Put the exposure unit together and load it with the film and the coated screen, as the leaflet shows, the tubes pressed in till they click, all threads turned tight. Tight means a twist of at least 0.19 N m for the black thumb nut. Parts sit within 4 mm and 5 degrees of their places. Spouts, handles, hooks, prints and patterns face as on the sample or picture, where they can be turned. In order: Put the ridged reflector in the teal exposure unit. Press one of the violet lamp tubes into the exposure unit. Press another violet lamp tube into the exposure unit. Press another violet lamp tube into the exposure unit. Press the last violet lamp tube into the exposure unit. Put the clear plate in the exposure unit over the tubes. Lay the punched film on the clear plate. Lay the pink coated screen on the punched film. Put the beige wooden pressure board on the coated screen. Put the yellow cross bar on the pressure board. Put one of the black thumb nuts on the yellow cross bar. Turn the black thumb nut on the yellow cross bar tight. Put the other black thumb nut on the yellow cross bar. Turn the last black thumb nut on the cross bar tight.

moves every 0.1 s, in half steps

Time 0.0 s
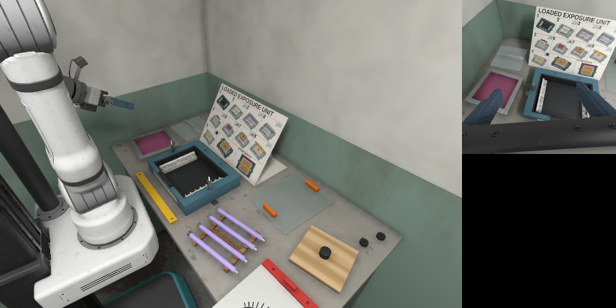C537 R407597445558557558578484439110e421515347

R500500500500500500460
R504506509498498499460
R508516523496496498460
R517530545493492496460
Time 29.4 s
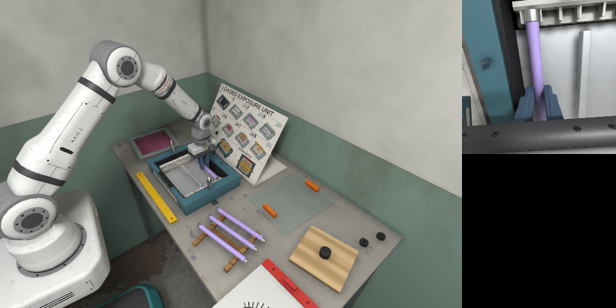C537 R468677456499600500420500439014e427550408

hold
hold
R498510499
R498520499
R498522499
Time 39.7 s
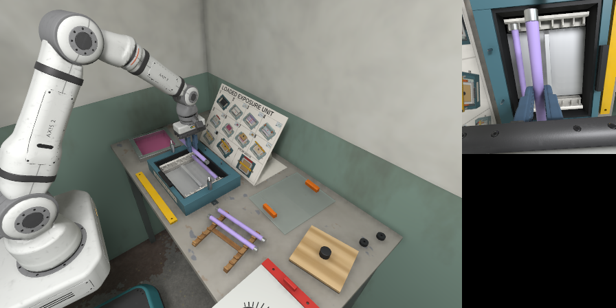C537 R459649450500600500420500439014e414532394

hold
R501498498
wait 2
R501498498
hold
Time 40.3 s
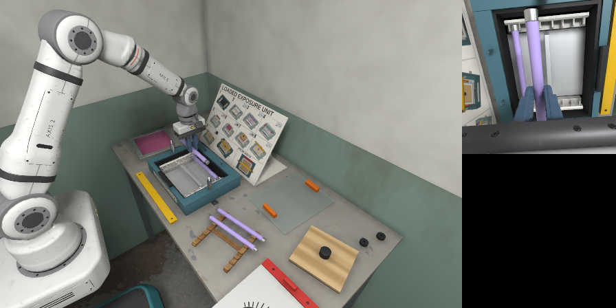C537 R459649450500600500420500439014e414531394

R501500498
hold
hold
R498514499502500501500
R497530501503500504500
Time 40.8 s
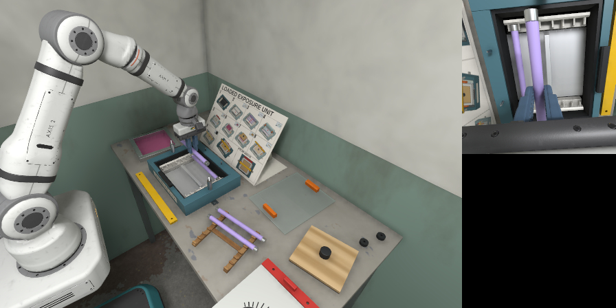C537 R459651450500600500420500439014e414532394

R499556502504500505500
R499576502506500506500
R499582502507500504500
R499572502505500503500
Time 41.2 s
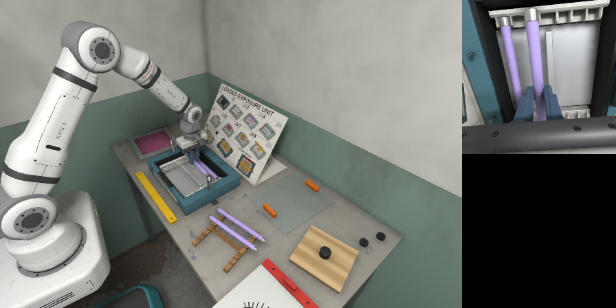C537 R459666450496600504420500439014e420538399

R500554500
R500536500
R502522496
R503516495
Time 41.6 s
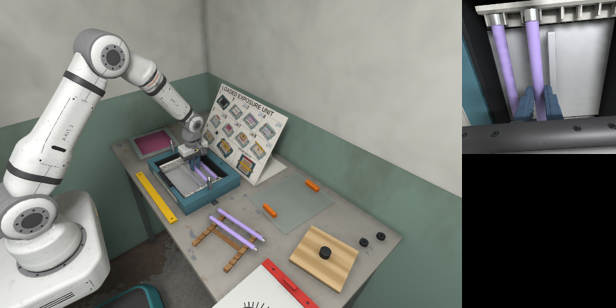C537 R459674450496600505420500439014e423542403

R502516496496500498500
R501516498494500494500
R501514498492500494500
R501510498494500494500
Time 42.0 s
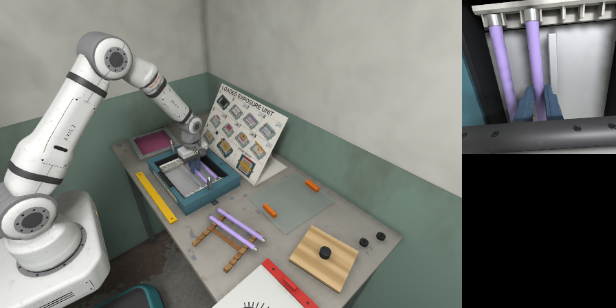C537 R459677450499600500420500440014e423544405

hold
hold
hold
R501510498
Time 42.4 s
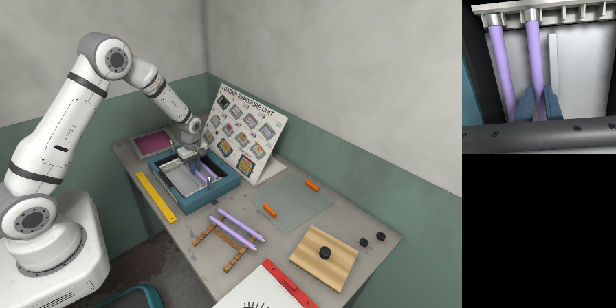C537 R459677450500600500420500440014e423545406

R501520498
R499522497
hold
hold
R499520497
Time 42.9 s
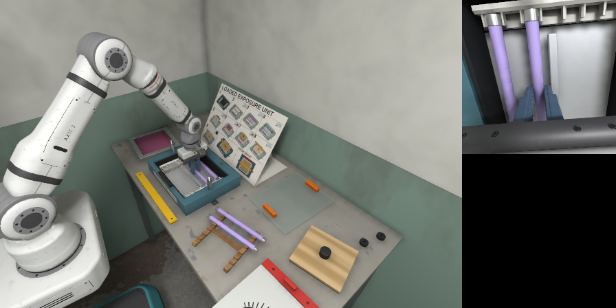C537 R459677450500600500420500440014e423545406

R499512497
R499504497
R499498497
R499496497
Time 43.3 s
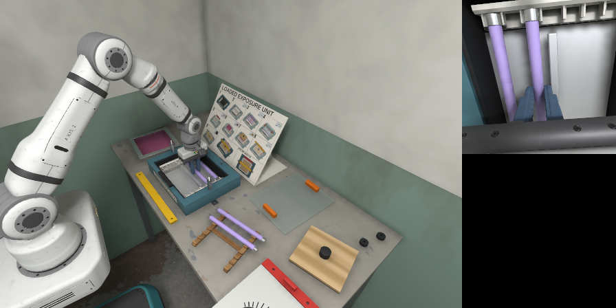C537 R459677450500600500420500440014e423545405

hold
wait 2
R502498496497500501510
hold
hold
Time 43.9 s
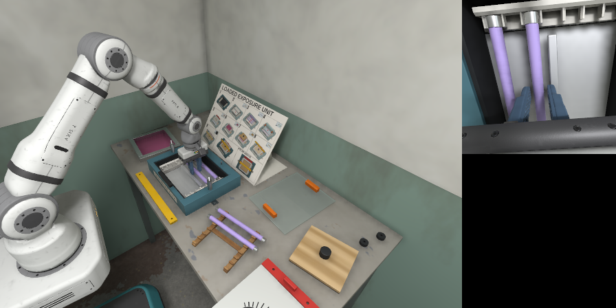C537 R459677449500600499420500440024e423545406

hold
hold
R498500499
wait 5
R499500502
hold
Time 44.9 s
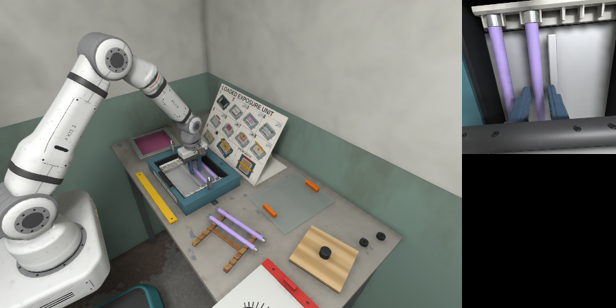C537 R459677450500600499420499440024e423545406

hold
hold
R500486500
R501468498500500500504
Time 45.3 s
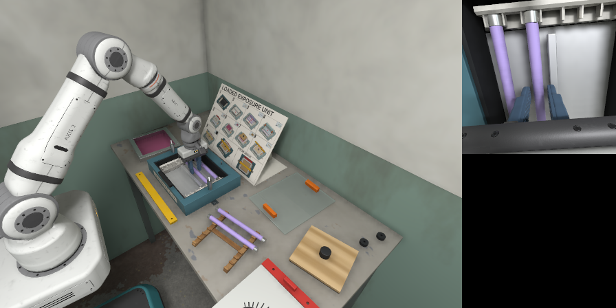C537 R459675450500600499420499440024e423544405

R504446488
R511430474500498500500
R525428452500496500500
R535434430500494500500
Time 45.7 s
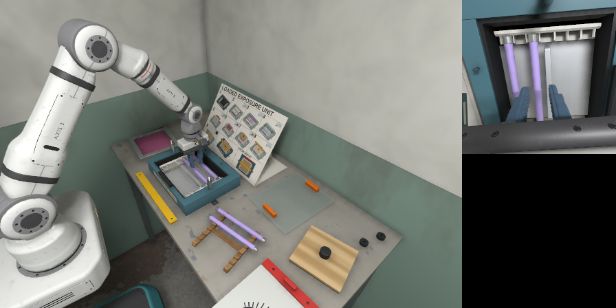C537 R463662443500600499422500438028e420536397

R541444418500494500500
R546450413500492500500
R548458410500492500500
R547468407500492500500
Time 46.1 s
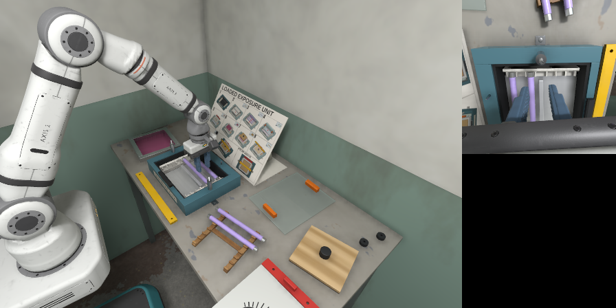C537 R472652424500600500425500434028e419529384

R548480405500492500500
R549494404498492499500
R552506406498492499500
R554516406500494500500
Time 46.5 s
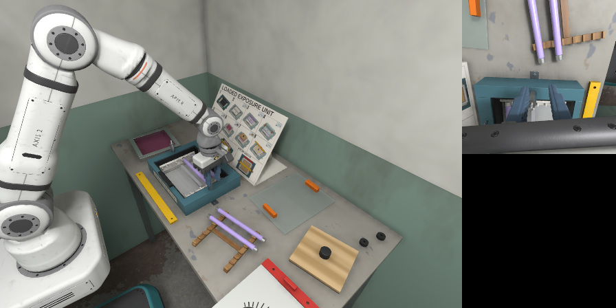C537 R482651404500600500429500429028e423527374

R555524409499494502500
R557528410498494499500
R556530412498494499500
R556530412500494500500
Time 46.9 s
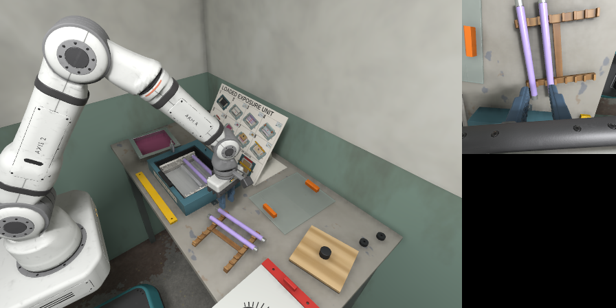C537 R494657385499600500432500426028e431530367

R556532416500494500500
R553532422
R541524440498496499500
R526516459
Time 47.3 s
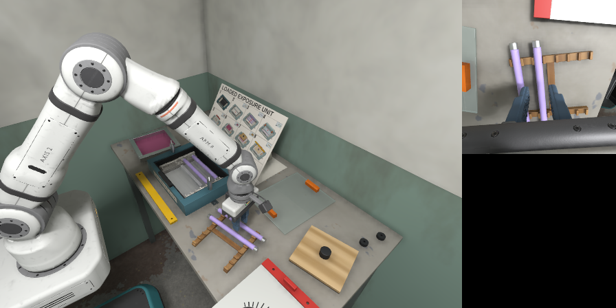C537 R504663370499600501435500424028e440536360

R512506481
hold
hold
hold
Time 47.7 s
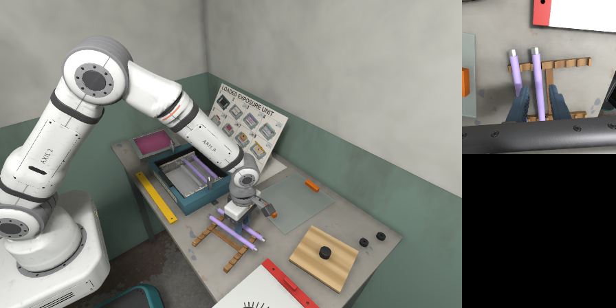C537 R504663369499600500435500424028e442537359

hold
hold
R494512506
R486526513
R474546523
